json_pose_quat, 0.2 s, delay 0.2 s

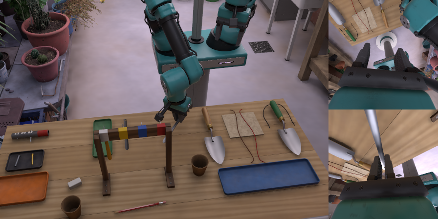R 624 -222 900, -6 15 -99, -65 -75 -7, 11. L 592 -57 1215, 6 -10 -99, -54 -84 5, 61. Camera 1489 -413 1784, -71 11 -69, 16 99 -1
{"right": {"position": [0.624, -0.222, 0.900], "rotation": [0.060, -0.935, 0.346, 0.057], "gripper": 0.011}, "left": {"position": [0.592, -0.057, 1.215], "rotation": [0.040, 0.959, -0.278, 0.043], "gripper": 0.061}}

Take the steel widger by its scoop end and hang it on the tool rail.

{"right": {"position": [0.625, -0.229, 0.946], "rotation": [0.166, -0.890, 0.399, 0.148], "gripper": 0.001}, "left": {"position": [0.611, -0.089, 1.157], "rotation": [0.103, 0.916, -0.367, 0.124], "gripper": 0.034}}
